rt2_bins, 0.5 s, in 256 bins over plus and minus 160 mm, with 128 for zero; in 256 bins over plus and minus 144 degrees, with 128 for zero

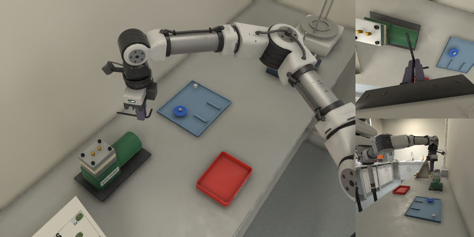R 793 76 185, -2 -1 -100, 39 -92 0, 5. Base. Camera 379 533 866, 36 -55 -75, -82 -57 3

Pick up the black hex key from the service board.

0 156 220 128 128 128 108 254 128 128 128
